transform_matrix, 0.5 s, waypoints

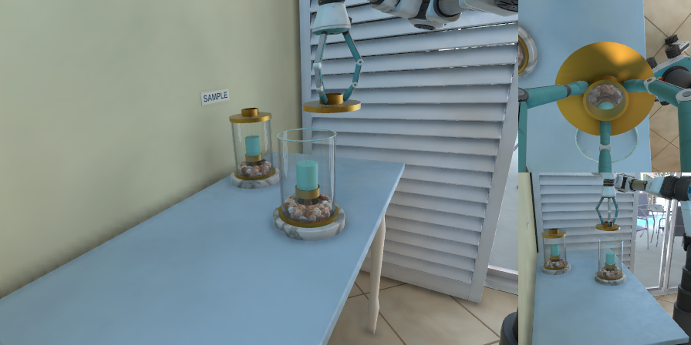R 327 -381 291, 0 -1 -100, -53 85 -1, 50, tips 0 -30 199, 28 17 199, -27 17 199. Base. Camera 340 391 370, 22 -92 -33, -98 -21 -7
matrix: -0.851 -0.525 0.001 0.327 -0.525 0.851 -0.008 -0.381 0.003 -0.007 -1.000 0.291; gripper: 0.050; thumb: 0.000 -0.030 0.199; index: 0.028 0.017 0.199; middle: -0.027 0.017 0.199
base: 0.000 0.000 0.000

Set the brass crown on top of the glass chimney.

matrix: -0.851 -0.525 0.000 0.381 -0.525 0.851 -0.004 -0.274 0.002 -0.004 -1.000 0.282; gripper: 0.035; thumb: 0.000 -0.008 0.193; index: 0.001 0.001 0.190; middle: 0.000 0.000 0.189
